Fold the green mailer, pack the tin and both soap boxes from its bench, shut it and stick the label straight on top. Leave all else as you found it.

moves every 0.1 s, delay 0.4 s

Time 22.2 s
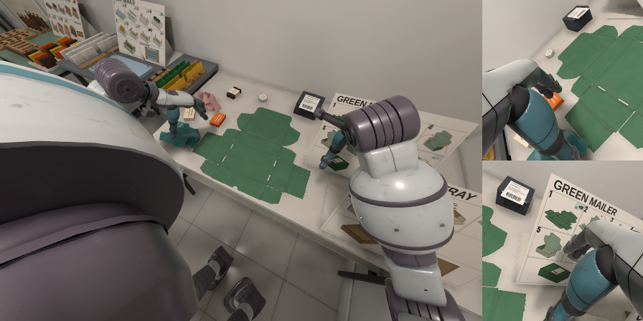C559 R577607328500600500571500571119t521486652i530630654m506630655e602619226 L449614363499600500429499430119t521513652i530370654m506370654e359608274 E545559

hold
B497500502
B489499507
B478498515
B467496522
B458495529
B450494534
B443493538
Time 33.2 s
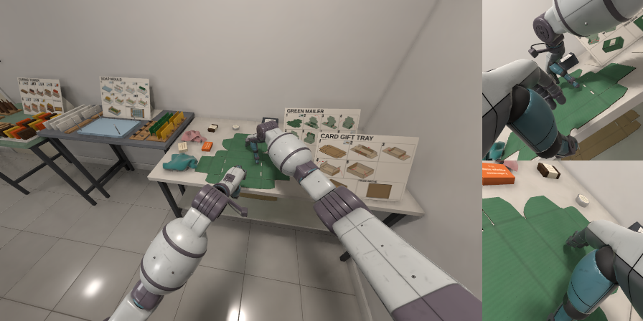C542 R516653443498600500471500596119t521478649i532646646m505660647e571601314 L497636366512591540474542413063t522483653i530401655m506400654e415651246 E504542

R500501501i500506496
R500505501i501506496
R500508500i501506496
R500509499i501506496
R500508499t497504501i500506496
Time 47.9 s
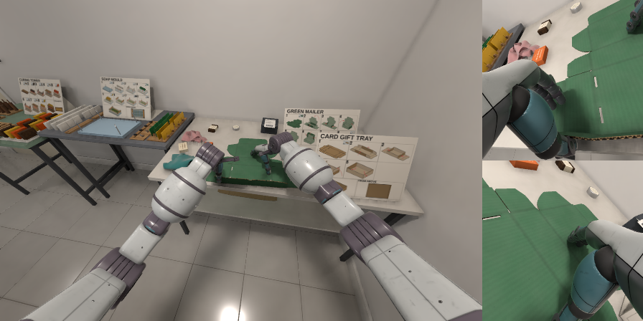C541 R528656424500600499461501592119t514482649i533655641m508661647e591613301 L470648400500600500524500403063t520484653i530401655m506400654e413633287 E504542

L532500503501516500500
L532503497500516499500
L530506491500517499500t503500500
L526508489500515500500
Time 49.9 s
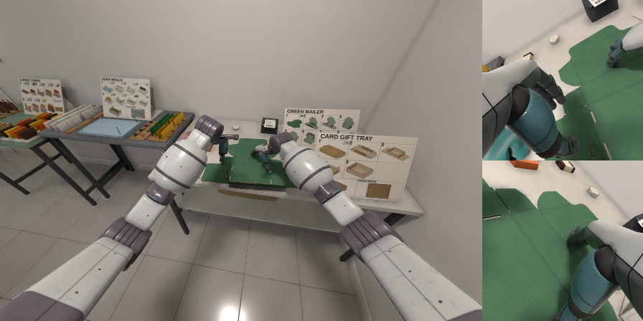C541 R528656424500600499461501592119t514482649i533655641m508661647e591613301 L473630416501600494505494400063t522483653i530401655m506400654e415619305 E504542

L499554505
L501539502
L502518501
hold
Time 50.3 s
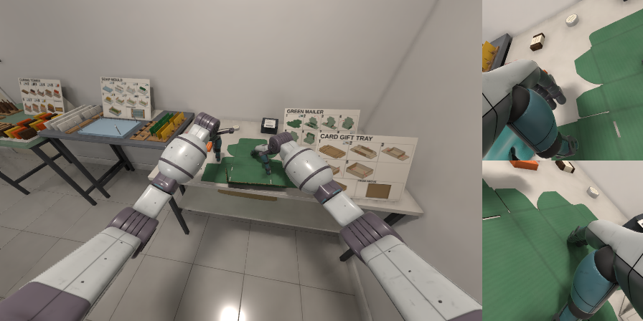C541 R528656424500600499461501592119t514482649i533655641m508661647e591613301 L466644425502599489517489402063t522483653i530401655m506400654e419618307 E504542

L501504502
hold
L501505502
L501507502
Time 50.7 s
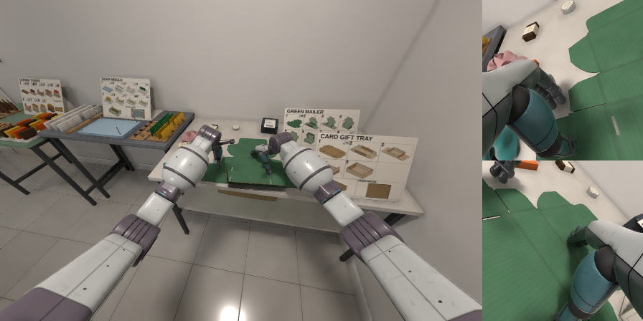C541 R528656424500600499461501592119t514482649i533655641m508661647e591613301 L467653425502599490517490402063t522483653i530401655m506400654e420621304 E504542

L501509502
L500509503
L500509503
L500509503
L501502502
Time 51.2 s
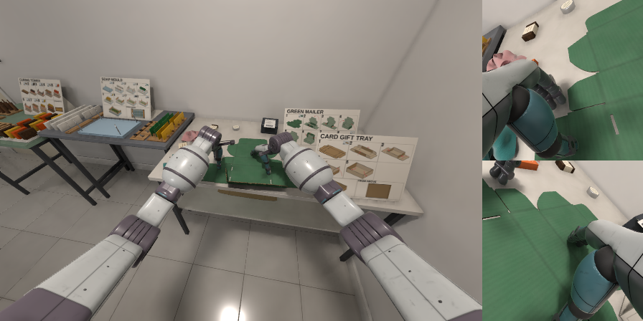C541 R528656424500600499461501592119t514482649i533655641m508661647e591613301 L467654425502600490517490402063t522483653i530401655m506400654e420622304 E504542

hold
hold
hold
L500503502
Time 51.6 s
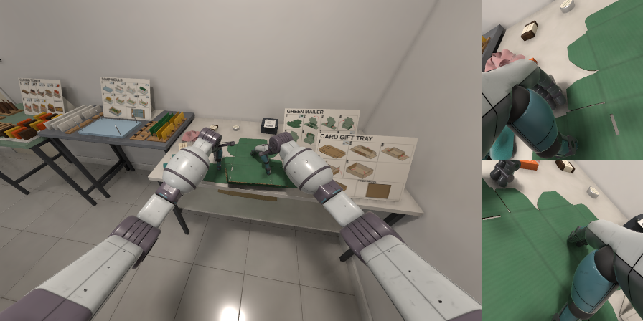C541 R528656424500600499461501592119t514482649i533655641m508662647e590613301 L467655425502600491517491402062t522483653i530402655m506401654e420622304 E504542

hold
L502503502
L504503502
L506503502
L506503502
L507503502
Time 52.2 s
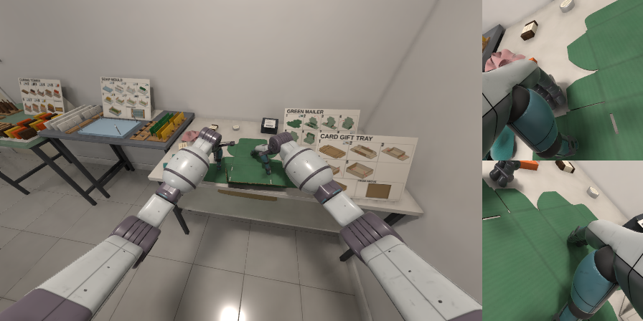C541 R528656424500600499461501592119t514482649i533655641m508661647e591613301 L467655425502600490517490402062t522483653i530401655m506401654e420622304 E504542

L508503502
L500503503i502500500
Li503501500
hold
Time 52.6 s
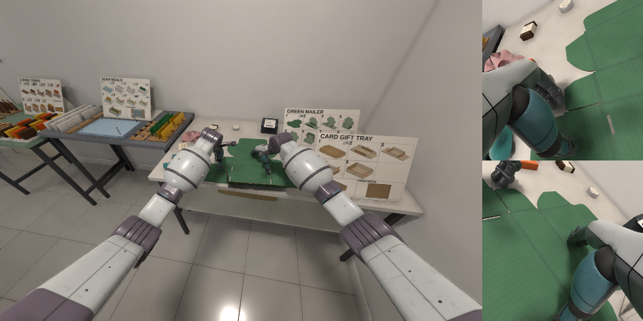C541 R528656424500600499461501592119t514482649i533655641m508661647e591613301 L468655424501600490518490402063t522483653i529401655m506401654e421622304 E504542

hold
hold
L502503502
L503498502i502500500
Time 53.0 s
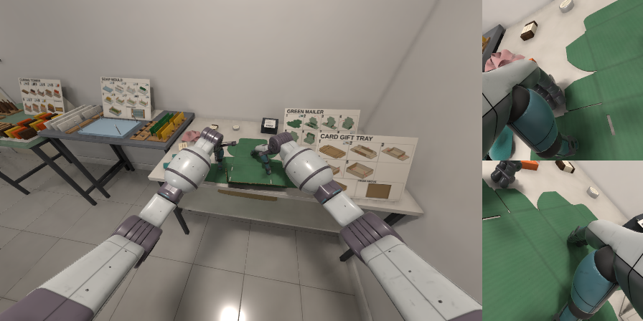C541 R528656424500600499461501592119t514482649i533655641m508661647e591613301 L468655425501600490518490402062t522483653i529401655m506401654e421622304 E504542

L507487501
L512477501499502500500
L518475501499505500500
L523478501499508499500i502502500
L527484500499511499500
L531491500499513500500
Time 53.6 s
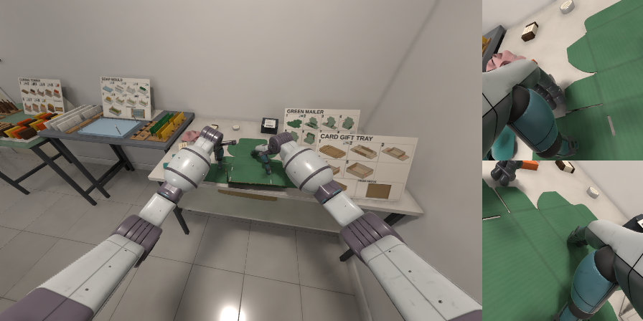C541 R528656424500600499461501592119t514482649i533655641m508661647e591613301 L469651424501600490518490402063t522483653i529400655m506401654e422621306 E504542

L534500499498514500500i503501500
L533510499498514500500
L529521500498512500500
L524528500497510500500i500500501
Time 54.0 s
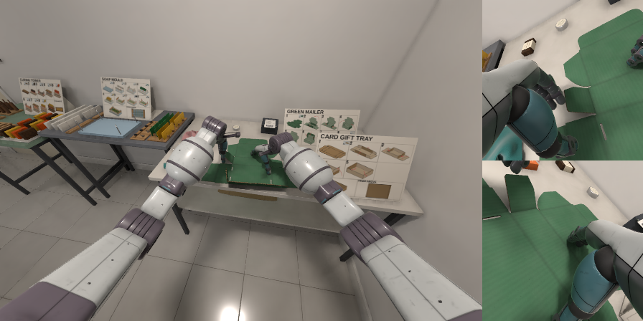C541 R528656424500600499461501592119t514482649i533655641m508661647e591613301 L477639424500600491507491401062t522483653i529401654m506401654e424618310 E504542

L518534501497508500500
L514526502499505500500
L508514502499502500500i499500500
Li499500500
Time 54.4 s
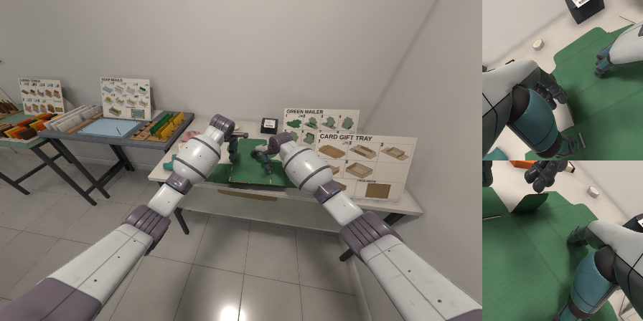C541 R527656424500600499461501592119t514483649i533655641m508662646e590613301 L490641423499600492488492401062t522483653i532401654m506400654e429618310 E504542

Li499499500
L501504502i499499500
hold
hold
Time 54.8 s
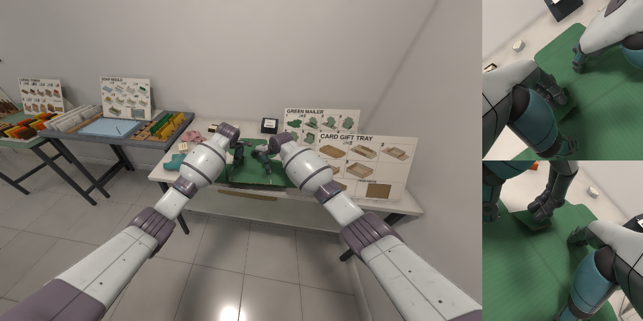C541 R528656424500600499461501592119t514482649i533655641m508661647e590613301 L495649423498599490482490402062t522483653i531402655m506400654e431619310 E504542

L500504502
hold
hold
hold
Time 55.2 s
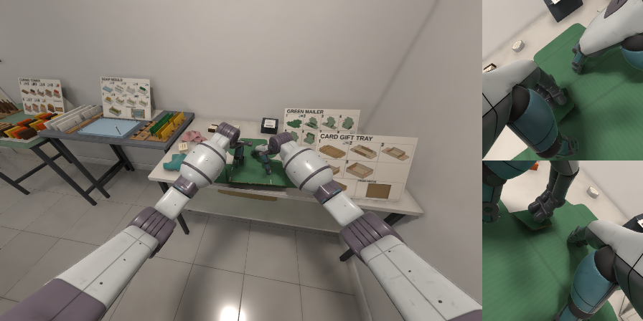C541 R528656424500600499461501592119t514482649i533655641m508661647e590613301 L495650423498599490482490402062t522483653i530401655m506400654e431619309 E504542

R503502497t507512504i497467514m498466508 L488488506500497500500t500503500i500496500m500497500
R502481497t507516504i497463514m498463508 L474472510500494500500i500495499e485488508
R501462499t506517503i498468509m497464506 L467464514500494500500
R500450498500500501500t502512501i499484502m499484501 L469466513500496500500i500499500
R503451492500503501500t501508500i500489500m500490500 L483472502500502500500i500501501
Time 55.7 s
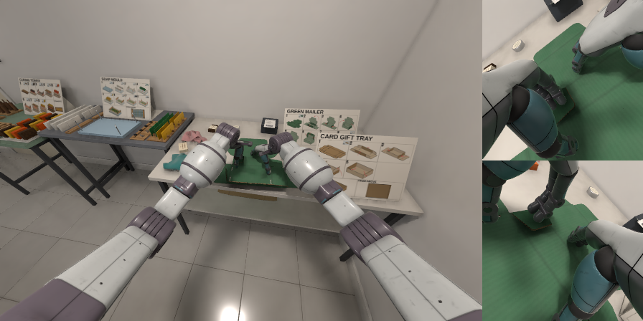C541 R528656424500600499461501592119t514483649i533653642m508661647e591613301 L494649423498599490483490402063t522483653i530401655m506400654e430619309 E504542

R508459486500507500500t500506500i500489500m500491500 L500478489501508500500
R514474478499512500500t500507500i500489500m500490500 L515489478502512499500i500501500
R517488472499516500500t500509500i500495500m500490500 L524497471502515498500
R519499468499517499500t500509500i500495500m500489500 L527502467502517498500
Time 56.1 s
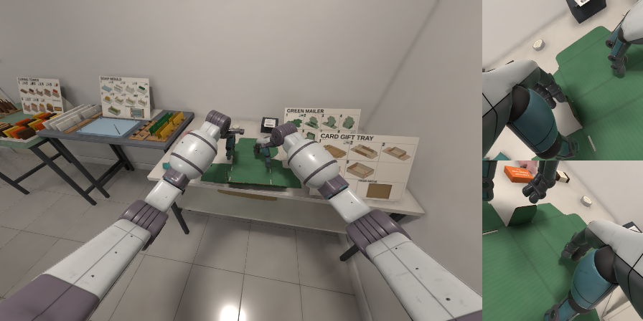C542 R528639422499600500461500592093t521503654i530613655m506620654e595608301 L481634427499600491489491401069t522486653i530396654m506398654e424612313 E504542

R519501468500517499500t500498500i500499500m500499500e518511478 L527502468502517499500
R519502468499518499500t500509499i500490499m500497499 L526510469502516499500
R518503468499518499500t500499500i500499500m500498500 L524520471501515498500
R518503468499518499500t500503500m500495500 L516535480500511498500
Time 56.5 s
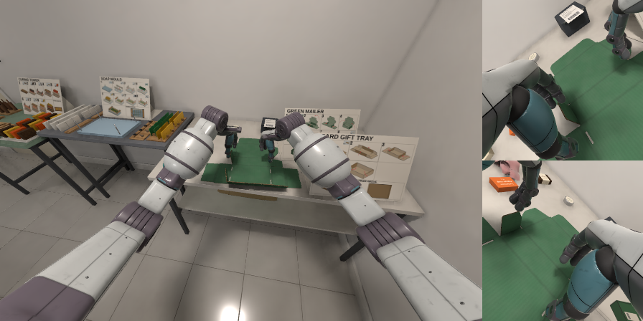C542 R534628412498600500479500598072t521512653i530602655m506607654e602611294 L488629417499600494470494405068t522486653i530398655m506398654e420617308 E504542

R518503468499517499500t500503500i500501500m500499500 L508546491500505499500
R518503468499517499500t500501500i500501500m500497500 L503552497
R518505468499518499500 L501549499
R518512470499517499500e507510481 L500530500
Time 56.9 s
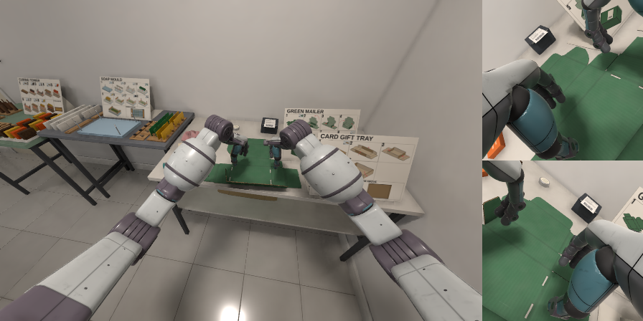C542 R542629398499600501506499600063t521516653i530597654m506603654e608617285 L499635405500600498449498414068t522486653i530398655m506398654e419623302 E504542

R517523473498515499500e506511480 L500510500
R511536485498510499500e502512480
R504544496499504499500e498512484
R501531501 L500502500
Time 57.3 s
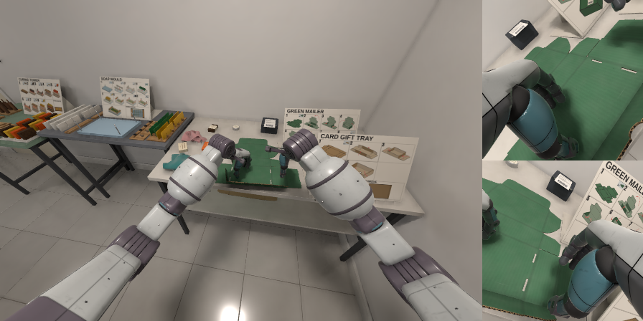C542 R550630384499600501532499595061t521517653i530599655m506599654e612621275 L500655403500600497447498415068t522486653i530398655m506398654e419628295 E504542

R500513500
R500501500
hold
hold
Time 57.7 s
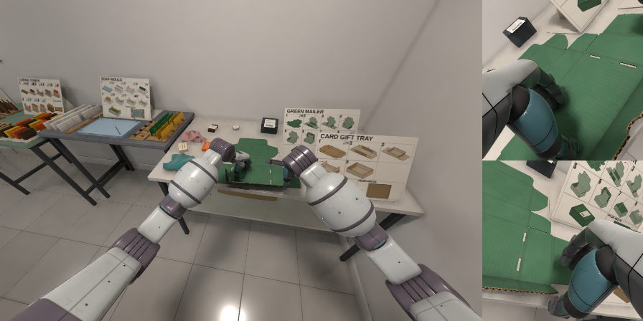C542 R554644379500600500543500591061t521517653i530599655m506599654e612626269 L500655404500600498447498415068t522486653i530398655m506398654e419628295 E504542

hold
L499501499
R500501500 L499499498
hold
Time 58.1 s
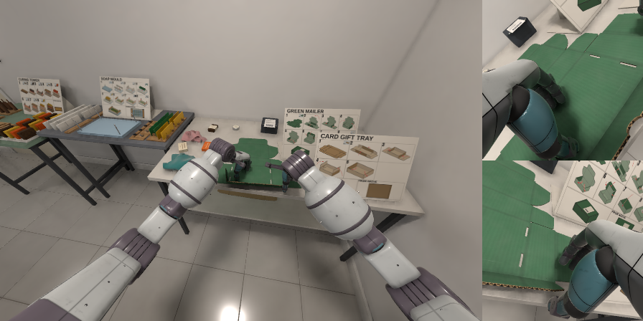C542 R554645379500600500542500591061t521517653i530599655m506599654e612626268 L500655403500600498447498415068t522486653i530398655m506398654e419628295 E504542

R500501500
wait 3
L500505500
L500511500
L500513499
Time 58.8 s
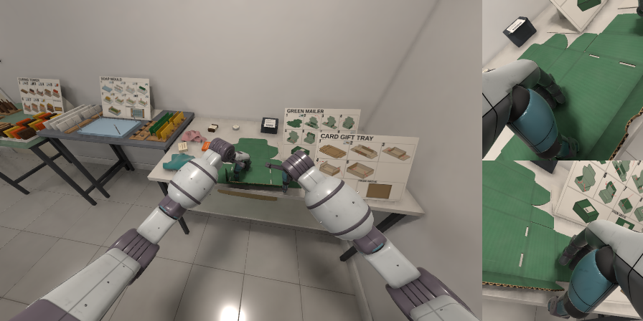C542 R554645379500600500543500591061t521517653i530599655m506599654e612626268 L500655403500600498447498415068t522486653i530398655m506397654e419628295 E504542

L499516499
L499518499
L499519499
hold
Lm500499501
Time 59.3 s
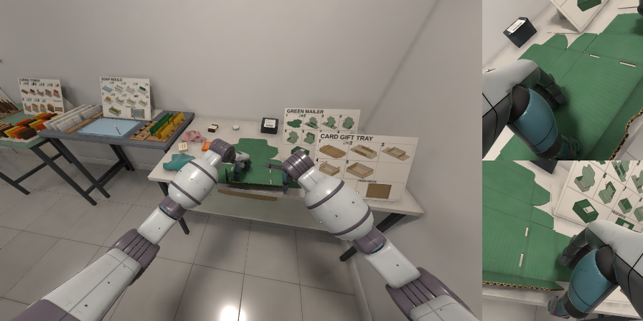C541 R554645379500600500542500591061t521517653i530599655m506599654e612626269 L500656404501600498447499415068t522486653i530398655m506398654e419629296 E504542

Lt499500500
hold
R500501504 L499519499m500499502
R501507513 L499520499
R503513525 L499521499
R501508532500499500500 Lt500500501
R498496535500498500500
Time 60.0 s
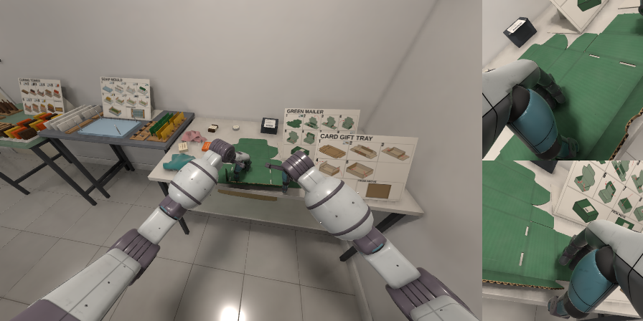C541 R554645379500600500543500591061t521517653i530599655m506599654e612626269 L500656404501600499447499415068t521487653i530398654m506398654e419629296 E504542

R490491533500494500500 L499521499m500498502
R482492529500489500500e492488522 Lt500499501
R475494523501486500500e494489518
R471496517501484500500t502501500 Lt500499500i501498500
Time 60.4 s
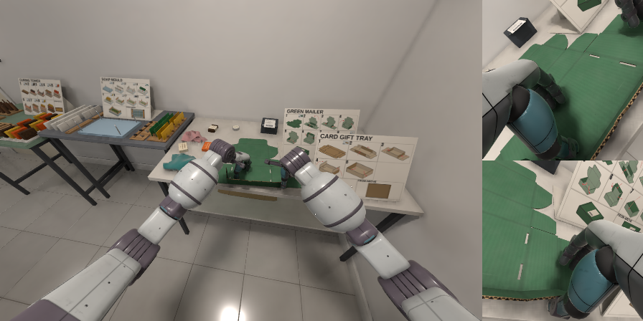C541 R554647391500600500541500591062t521516653i530599655m506599654e608625276 L500656404500600499447499415068t521487653i530398654m506398654e420629296 E504542

R469500510500484500500 Lm501497502
R469502505500484501500
R470504499500483501500t503501500 Lm501496502
R471507494500484501500
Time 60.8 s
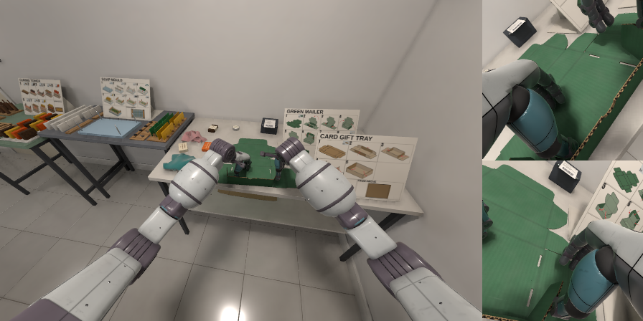C541 R544644400501600500522500598062t520516653i530599655m506599654e604621285 L500656404500600498447499415068t521487654i530398654m506399654e420629296 E504542

R481506495500489501500 Lm500496502
R493504499 Li499500500
Lt499499500
Rt501499500 Li499500500
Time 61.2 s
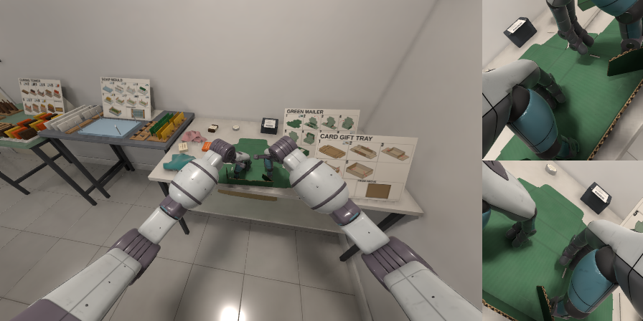C541 R531645399501600500497500600061t521517653i530599655m506599654e602620286 L500656404500600499447499415069t522487653i531397654m506398654e420629296 E504542

Li499500501m500496503
Lm500495503
R500503503 Lt500498501
R500504504
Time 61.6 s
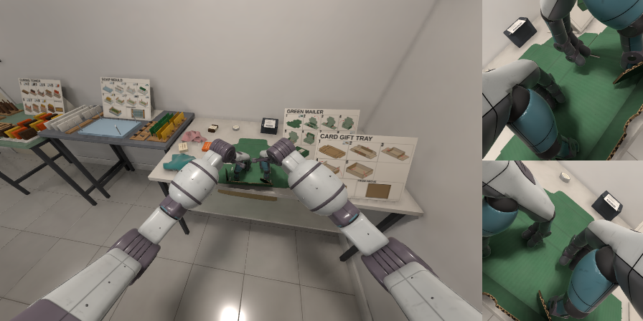C541 R529645398500600500493500600061t522518653i530599655m506599654e602621286 L500656404500600499447499415069t521487653i530397654m506398654e420629296 E504542

R500504505t500499500 Lt500498500
Li501501500m501495502
Rt500499500
Li501501499
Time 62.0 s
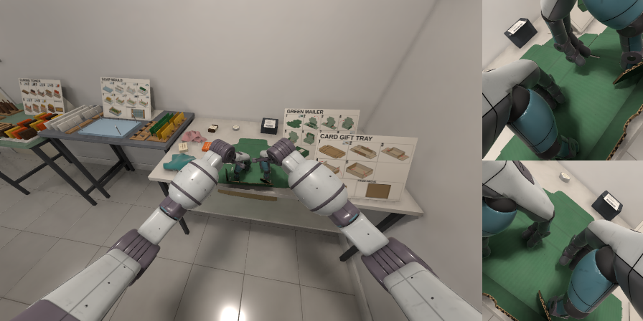C541 R529645399500600500493500600061t522517653i530599655m506599654e602621286 L500656404500600499447500415068t521486654i529397655m506398655e420629296 E504542

R502502503500501500500 Lm500494501
R515495508500505500500
R531487513499510500500e510491504 L499521499498501500500
R536477509499511500500t500499500
R533471502499509500500 Li500499500
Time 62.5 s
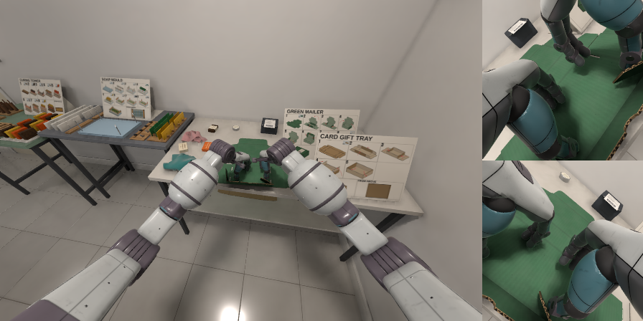C541 R529645399500600501493499600061t522517653i530599655m506599654e602621286 L500656404500600499447500415068t522487653i530398655m506398655e420629296 E504542

R532472510498510500500
R533480525495513500500 Lm500494503
R535491535493515501500 L500521500t499499501
R535502536493515501500
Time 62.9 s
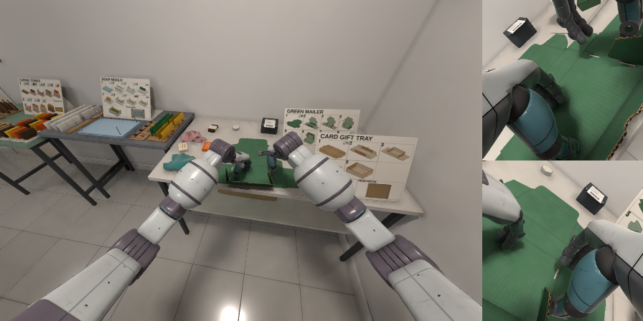C541 R541637401499600500506500600062t522517653i530599655m506599654e607616287 L500656404500600499447499415068t522486653i530398654m506398654e419629296 E504542

R527523527495512500500 L499522500
R515543516498507499500e495505499
R506555507e497513490
R502554504e497515488
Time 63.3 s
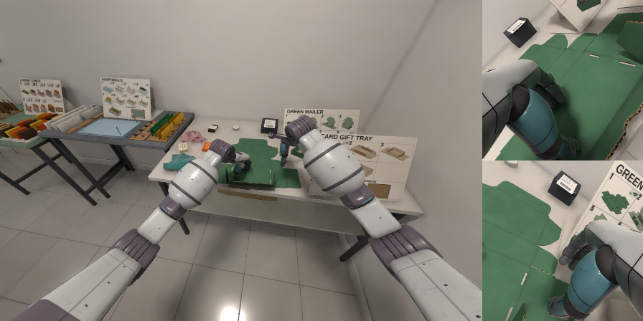C541 R556629411497600493526507596062t522516653i530599655m506599654e605610296 L500656404500600499447499415068t522486653i530397654m506398654e420629296 E504542

R500537502 L499522499
hold
Lm501493502
hold
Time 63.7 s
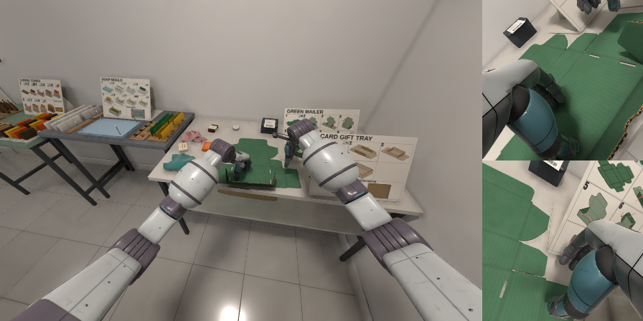C541 R562646416497599490534511593062t522516653i530599655m506599654e602613294 L500656404500600499447499415068t522486654i530397654m506398654e420629296 E504542

Lt499499500
R500504503 Lm500493502
hold
R499505503
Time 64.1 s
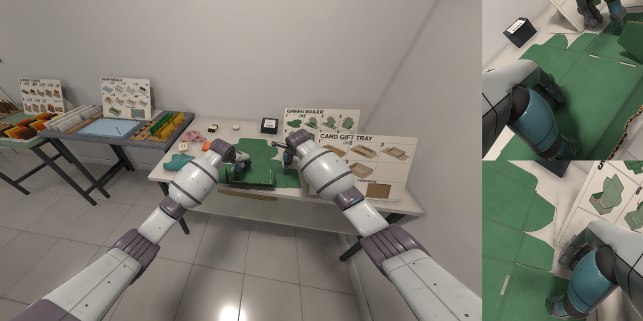C541 R562651416497600491534510593062t522516653i530599655m506599654e602614293 L500656404500600499447499415068t522486654i530397654m506398654e420629296 E504542

hold
hold
hold
R501504503
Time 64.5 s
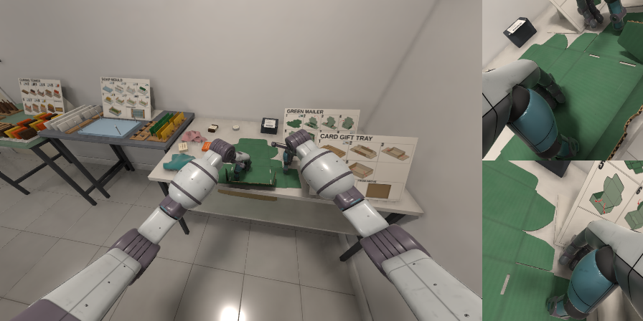C541 R562652416497600491534510593062t522516653i530599655m506599654e602614293 L500656404500600499447499415068t522486653i530397654m506398654e420629296 E504542

R501506503 Lt498499499m501492502
R500508502
R500509502 Lm501492503
R500509503 Lt498499500
R500503502 Li499501500m500492503
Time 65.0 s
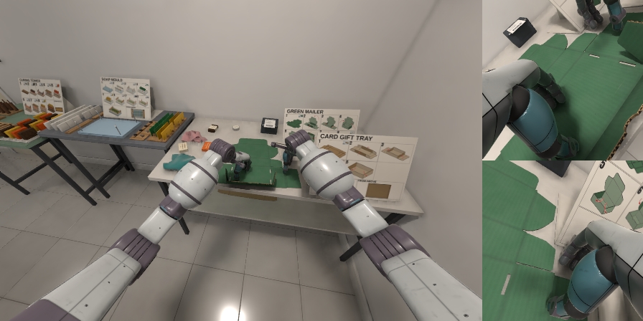C541 R562653416497600491534510593062t522516653i530599655m506599654e602615293 L500656404500600499447499415068t522486653i530397654m506398654e420629296 E504542

Lt498499501i500501500
R500503503i500501500
hold
hold
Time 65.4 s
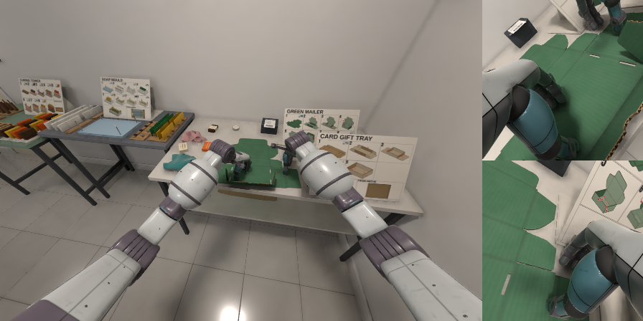C541 R562653416497600491534509593062t522516653i530599655m506599654e602615293 L500656404500600500447500415069t521486652i530397654m506397654e419629296 E504542

hold
R499503503
R497503503
R495503503
R494503503
R494503503 Lt498500501
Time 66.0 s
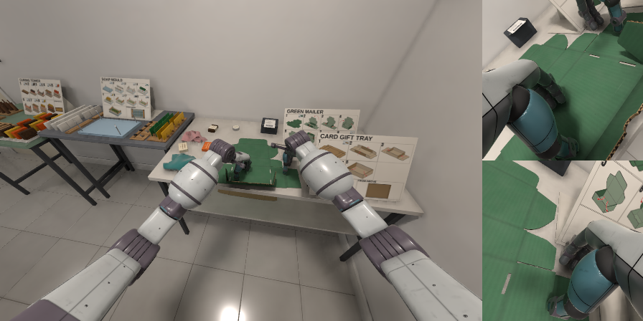C541 R562653416497600491534510593062t522516653i530599655m506599654e601615293 L500656404500600499447499415068t521486653i530398654m506398654e419629296 E504542

R494503503
R494504504
R493503504 Lt498500500
R500503503 Lm501491503
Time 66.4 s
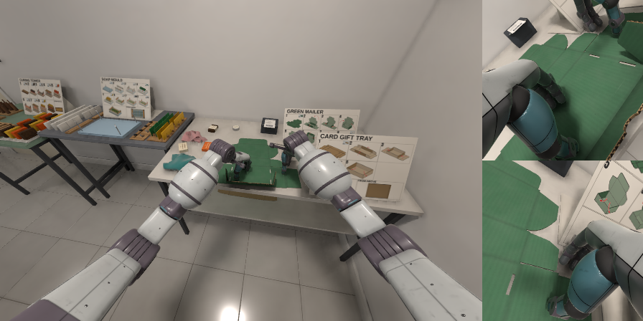C541 R560653416497600491534510593062t522516653i530599655m506599654e600615293 L500656404500600499447499415068t521486653i530398654m506398654e420629296 E504542

Ri502499500
Ri502499500
Ri502499500
hold
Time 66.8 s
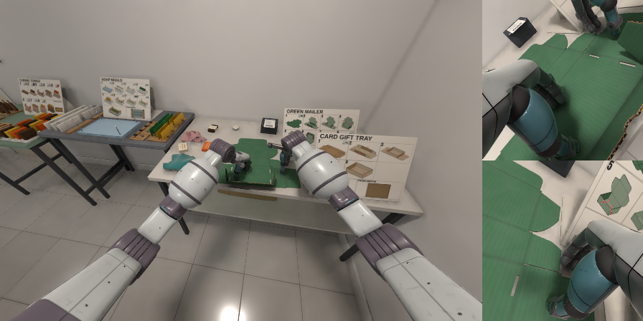C541 R558653417497600491535510593063t522516653i528600654m506599654e599615294 L500655404500600499447499415068t521486654i530398654m505398654e419629296 E504542

hold
R495491503 Lt498500499
R490478503499498501500
R485473505500496501500 Lm501490502
R480477505500493501500
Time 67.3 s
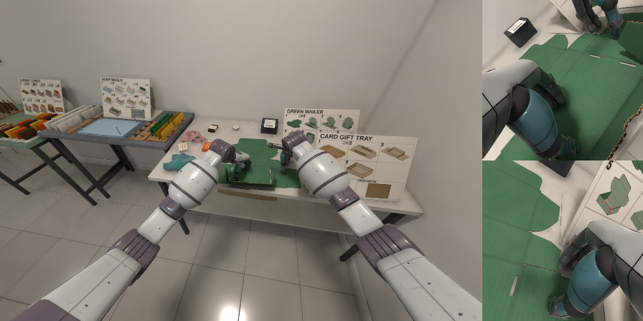C541 R559653417497600491535510593063t522516653i530599654m506599654e599615294 L500655404500600499447499415068t521486654i530398654m506398655e419629296 E504542

R475483505499490501500
R471489506498488501500i503499501
R468498506498486500500i504499501 Lt499500501
R468508506498486500500
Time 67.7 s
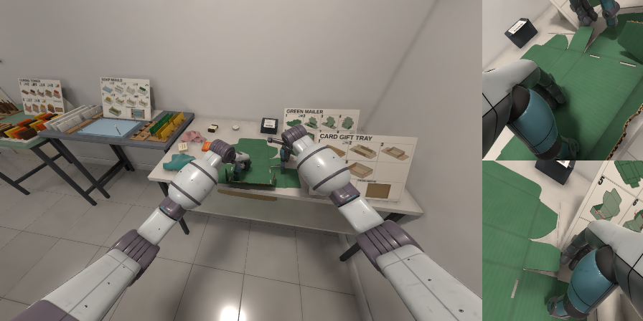C541 R556643417497600491532509594063t522516653i529599654m506599654e599612297 L500656404500600500447500415068t521486653i530398654m506398655e419629296 E504542

R471519506498488501500e490500506 Lt498501501
R476527505497489501500 L500523501
R482533504497492500500
R485530505498494500500i499500500
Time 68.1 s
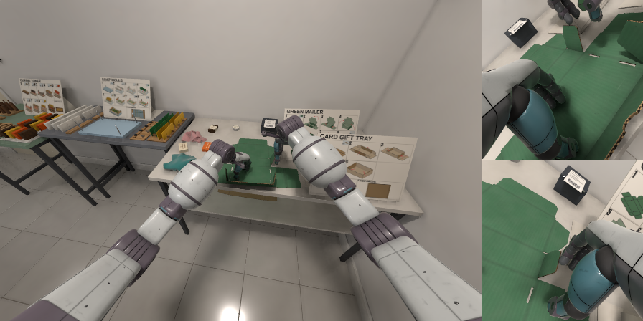C541 R544636419499600492516508598062t522516653i531598655m506599654e595610301 L500656404500600499447500415068t521485653i530398654m506397654e420629296 E504542

R491518504i499501500 L499522500t498501500
R497508503i499501500 L499521499
Ri498501500
Lm500491503
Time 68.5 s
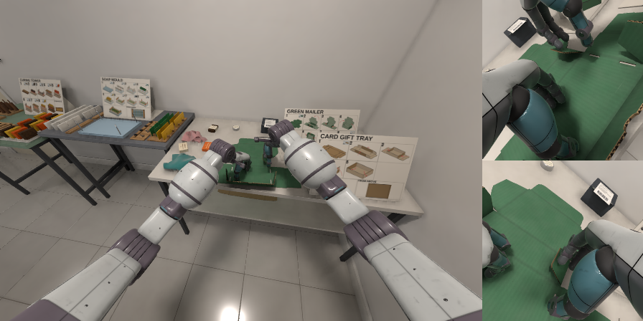C541 R534645419500599490502510599062t522516653i533598655m506599654e590612302 L500655404500600499447499415068t521486653i530398654m506398654e420629296 E504542

hold
hold
Ri499501499
R501503502 Lt498501501
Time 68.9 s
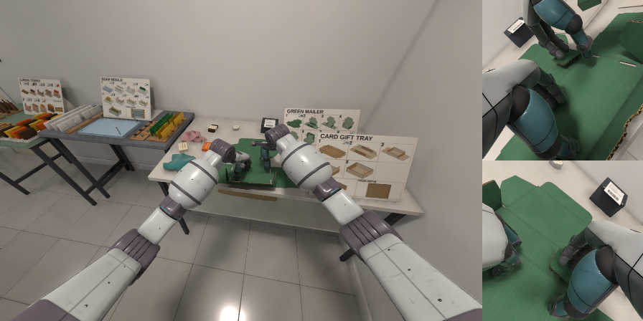C541 R533647419500599490500510599062t522516653i530599655m506599654e590612302 L500655404500600499447499415068t522486653i530398654m506398654e420629296 E504542

hold
Ri500501500
Lt498502500m500490502
hold
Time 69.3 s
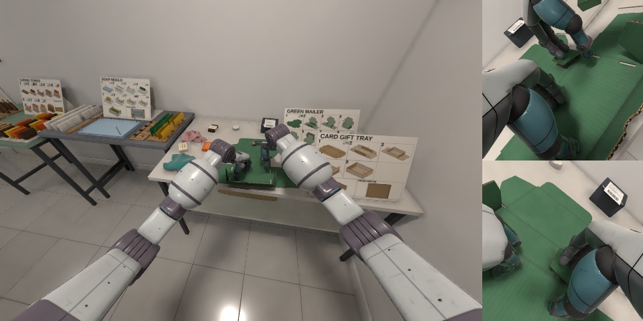C541 R533647419500599490500510599062t522516653i529599654m506599654e590612302 L500655404500600499447499415068t521486653i530398654m506398654e420629296 E504542

R508495504500501500500t500497500i501505500m500504500
R521479505500504500500t500493500i501509500m500508500
R531468507500506500500t500490500i501513500m500510500
R535468510499505500500t500489500i500510500m500511500
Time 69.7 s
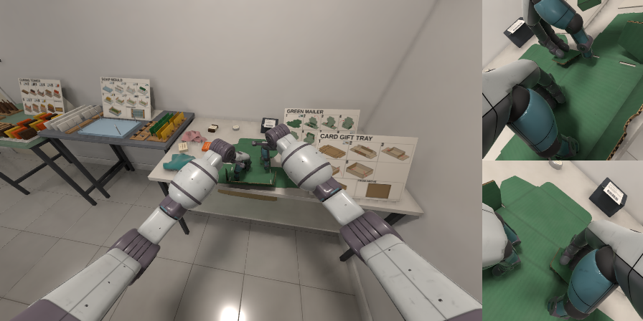C541 R533647419500599490500510599063t522516653i529600654m506599654e590612301 L500655404500600499447499415068t521486654i530398654m506398655e420629296 E504542

R529477513500500499500t500489500i500508500m500511500
R517488513502492497500t500492500i500505500m500508500
R505500511504486495500 Lt498502499
R500505511505484494500
